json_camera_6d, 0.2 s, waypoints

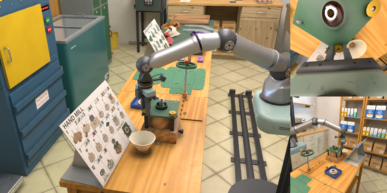R 3 63 1388, 2 89 45, 49 39 -78, 27. Base. Camera 851, -2 -89 -46
{"arm": {"position": [0.003, 0.063, 1.388], "rotation": [0.873, -0.235, 0.428, 0.488, 0.388, -0.782], "gripper": 0.027}, "base": [0.000, 0.000, 0.000]}

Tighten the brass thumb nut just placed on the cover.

{"arm": {"position": [0.005, 0.063, 1.389], "rotation": [0.869, -0.238, 0.435, 0.495, 0.386, -0.778], "gripper": 0.042}, "base": [0.000, 0.000, 0.000]}
